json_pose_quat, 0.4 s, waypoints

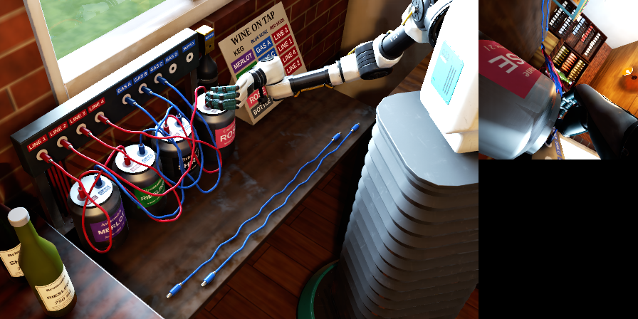R 515 -397 218, 100 -8 -3, 9 100 4, 8, tips 14 36 124, 20 60 125, 4 58 125, -13 57 122, -28 55 110. Base. Camera 668 773 1187, -14 -68 -72, -98 19 1
{"arm": {"position": [0.515, -0.397, 0.218], "rotation": [0.697, 0.044, 0.716, -0.017], "gripper": 0.008, "thumb": [0.014, 0.036, 0.124], "index": [0.020, 0.060, 0.125], "middle": [0.004, 0.058, 0.125], "ring": [-0.013, 0.057, 0.122], "little": [-0.028, 0.055, 0.110]}, "base": [0.000, 0.000, 0.000]}

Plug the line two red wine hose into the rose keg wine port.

{"arm": {"position": [0.516, -0.397, 0.215], "rotation": [0.697, 0.047, 0.716, -0.014], "gripper": 0.000, "thumb": [0.020, 0.074, 0.104], "index": [0.020, 0.039, 0.116], "middle": [0.005, 0.048, 0.120], "ring": [-0.013, 0.053, 0.122]}}
